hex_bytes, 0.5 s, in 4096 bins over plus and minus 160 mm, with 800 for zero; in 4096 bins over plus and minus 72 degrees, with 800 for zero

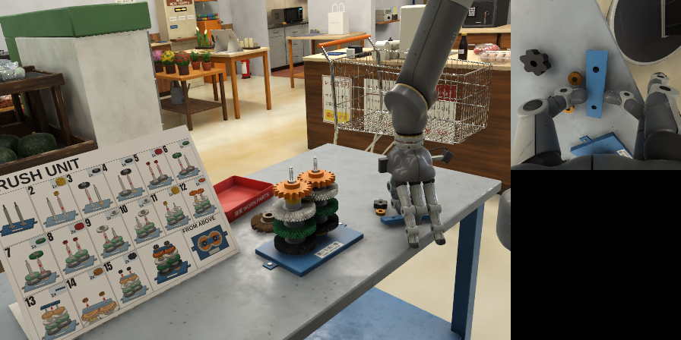R 304 496 926, 0 100 0, 10 0 -99, 23, tips 0 -25 157, 30 102 174, 0 21 159, -30 109 168. Base. Camera 1306, -3 35 94, 100 9 0

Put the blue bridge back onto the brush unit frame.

80C82D6DA8CB8027FAF2080080080080080080080080080080077B847800800800
